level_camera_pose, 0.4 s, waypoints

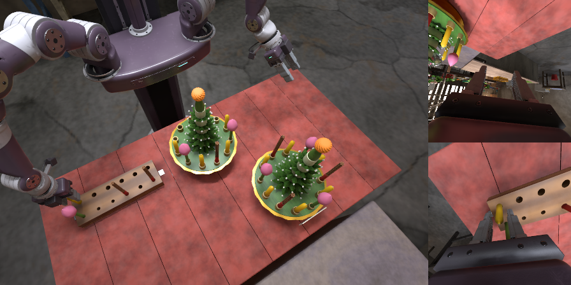R -510 782 188, 0 100 -1, 94 0 34, 34. L 278 592 598, 65 68 -34, 48 -1 88, 56. Base. Camera 1662, 0 89 47, 100 0 0
R373696297500600499594500534034 L570648399565568466548499588056 B500500500

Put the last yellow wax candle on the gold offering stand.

R372695297500600499594500534000 L569648399
